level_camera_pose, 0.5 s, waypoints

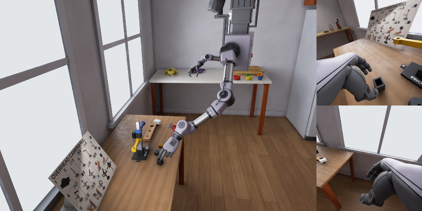R 339 598 2227, -13 88 -45, -96 0 27, 48, tips 15 16 124, 23 78 126, 5 79 125, -11 40 66, -27 38 59. L -7 818 1171, -37 91 21, 49 0 87, 51, tips 15 -14 124, 23 -80 125, 5 -80 126, -11 -40 66, -27 -37 59. Base. Camera 897, -2 38 92, 100 5 0
R585650807487588455404500527048t500500500i500500500m500500500r500500500l500500500 L498705543463591521549500587051t500500500i500500500m500500500r500500500l500500500 B500500500

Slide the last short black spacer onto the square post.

Ri501500500r500500499 L494715545464591521549500587051t500499500i500501500m500501500
